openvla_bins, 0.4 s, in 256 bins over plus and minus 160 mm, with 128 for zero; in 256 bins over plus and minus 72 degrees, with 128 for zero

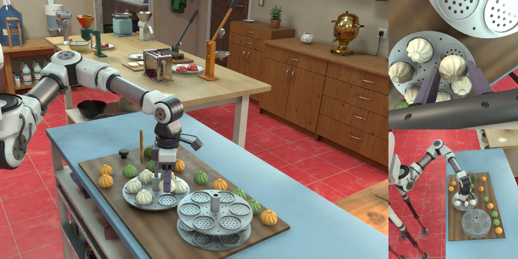R -78 154 1156, -4 92 39, 2 39 -92, 47. Base. Camera 706, 4 -92 -40

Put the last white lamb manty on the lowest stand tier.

128 156 139 128 128 128 138 128 128 128
